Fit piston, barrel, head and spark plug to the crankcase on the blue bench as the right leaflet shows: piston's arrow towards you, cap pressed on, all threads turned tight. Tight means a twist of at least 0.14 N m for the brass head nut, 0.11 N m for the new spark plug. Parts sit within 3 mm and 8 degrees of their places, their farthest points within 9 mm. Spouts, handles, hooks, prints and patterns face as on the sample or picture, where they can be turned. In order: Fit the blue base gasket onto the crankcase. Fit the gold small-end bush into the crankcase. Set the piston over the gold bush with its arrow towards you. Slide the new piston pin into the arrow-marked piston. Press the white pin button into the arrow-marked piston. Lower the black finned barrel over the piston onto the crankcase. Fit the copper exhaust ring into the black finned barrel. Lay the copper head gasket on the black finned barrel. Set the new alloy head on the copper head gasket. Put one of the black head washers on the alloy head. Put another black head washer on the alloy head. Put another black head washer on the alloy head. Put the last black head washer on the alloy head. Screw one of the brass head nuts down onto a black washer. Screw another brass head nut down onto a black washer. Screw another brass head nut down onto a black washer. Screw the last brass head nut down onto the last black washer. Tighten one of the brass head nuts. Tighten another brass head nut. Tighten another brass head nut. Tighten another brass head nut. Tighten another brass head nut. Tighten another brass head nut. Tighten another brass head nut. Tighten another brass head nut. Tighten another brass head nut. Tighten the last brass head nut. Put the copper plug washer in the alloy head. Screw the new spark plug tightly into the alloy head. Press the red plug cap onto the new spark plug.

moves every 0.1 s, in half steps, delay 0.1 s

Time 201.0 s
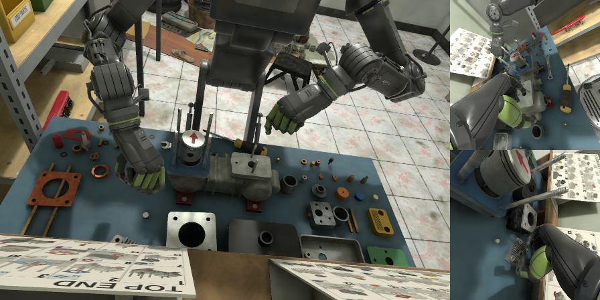C547 R474636336477590463590506458014t517526606i518567608m506543574r490540566l479539560e437607430 L555620380500600501595499531039t515490624i515416625m507457574r490460566l479461560e640598420

R513558495533528469500
R511554496529524472500
R510550498524520479500
R506550499516514487500
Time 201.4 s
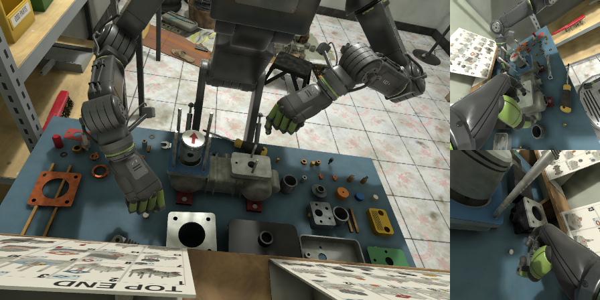C547 R477650335494599491580499440014t517526606i518567608m506543574r490540566l479539560e445610425 L555620380500600501595499531039t515490624i515416625m507457574r490460566l479461560e640598420

R504538499509508492500
hold
R500500502
hold
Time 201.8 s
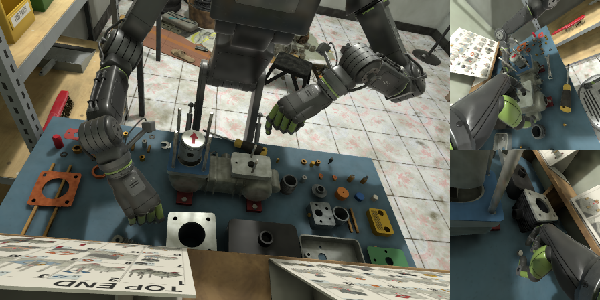C547 R479658335501600500576499435014t517526606i518567608m506543574r490540566l479539560e448611423 L555620380500600501595499531039t515490624i515416625m507457574r490460566l479461560e640598420

hold
hold
R500506502
R500516502
R500520502
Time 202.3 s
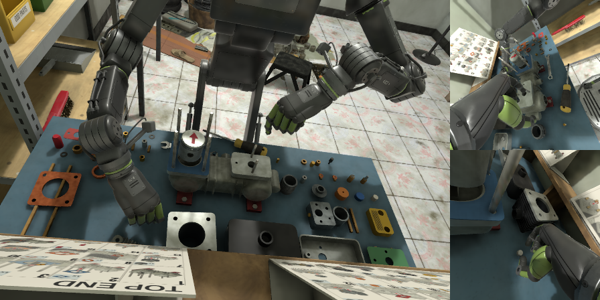C547 R478660335501600500576499435014t517526606i518567608m506543574r490540566l479539560e449611423 L555620380500600501595499531039t515490624i515416625m507457574r490460566l479461560e640598420

R500518500
hold
R500500502
hold
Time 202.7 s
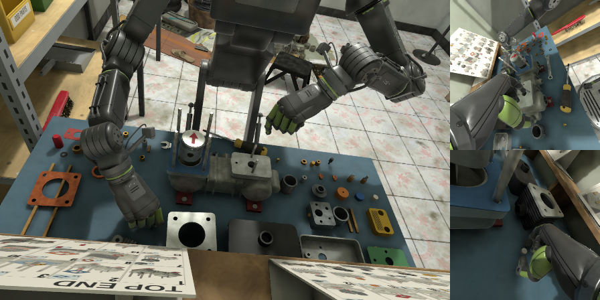C547 R478663335501600500576499435014t517526606i518567608m506543574r490540566l479539560e450611423 L555620380500600501595499531039t515490624i515416625m507457574r490460566l479461560e640598420

hold
Rt500505500i500495500
hold
Ri500495500
Rt500502500i501495500
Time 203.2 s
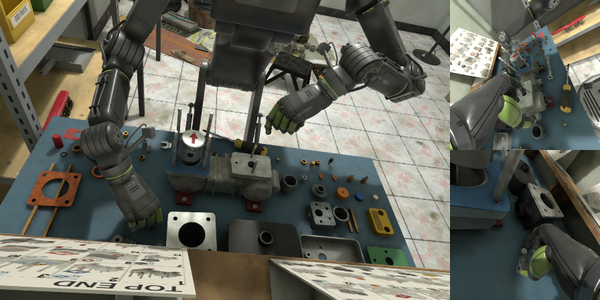C547 R478663335501600500576499435008t517531607i518563608m506543574r490540566l479539560e450611423 L555620380500600501595499531039t515490624i515416625m507457574r490460566l479461560e640598420

Ri501495500
Rt500502500i501494500
Rt500503500i500494500
Rt500501500i500499500
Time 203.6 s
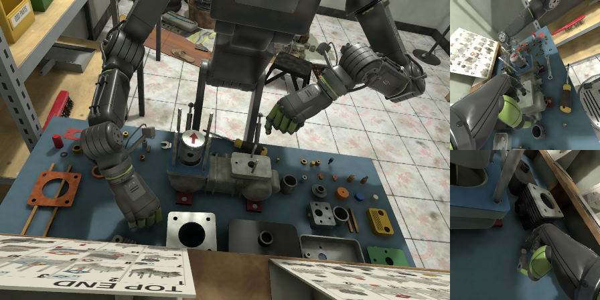C547 R478663335501600500576499435003t517532607i519557609m506543574r490540566l479539560e450611423 L555620380500600501595499531039t515490624i515416625m507457574r490460566l479461560e640598420

Rt501502498i501498498m500500499l500500499
Rt501505496i501495496m500500497r500500497l501500497
R500494502t501504497
R500486502m500500497r500500497l501501497
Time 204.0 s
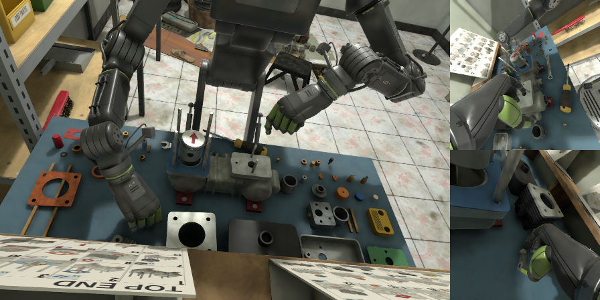C547 R478663335501600500576499435003t518533607i518557608m506544572r490540564l479539558e449611423 L555620380500600501595499531039t515490624i515416625m507457574r490460566l479461560e640598420

R500476502t500503498m500500497r500500497l501500497
R500466500m500500497l500500498
R500468500m500500497r500500497l500500498
hold
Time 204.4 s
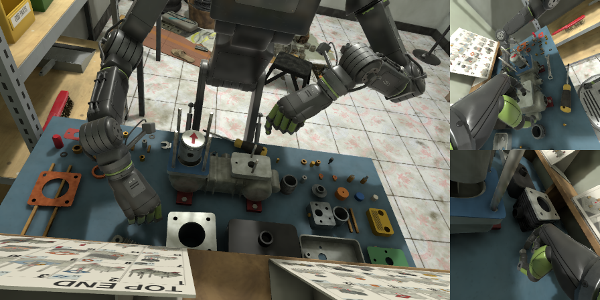C547 R478659335501600500576499435003t518533607i518557608m506544569r490540561l479539555e448611423 L555620380500600501595499531039t515490624i515416625m507457574r490460566l479461560e640598420

Rm500500497r500501497l500501498
hold
Rm500500497r500501498l500501498
R498494509496496503500
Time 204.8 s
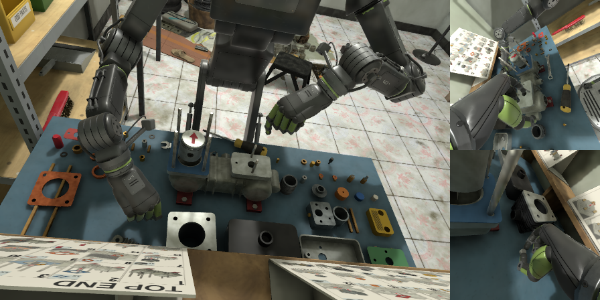C547 R478657335501600500576499435003t518533607i518557608m507544565r490541558l478541553e448610423 L555620380500600501595499531039t515490624i515416625m507457574r490460566l479461560e640598420

R487486519491490508500
R476478531485484515500t499503497m500501499r500501499l500501499
R466470543480478522500e461502552
R460466555474474525500
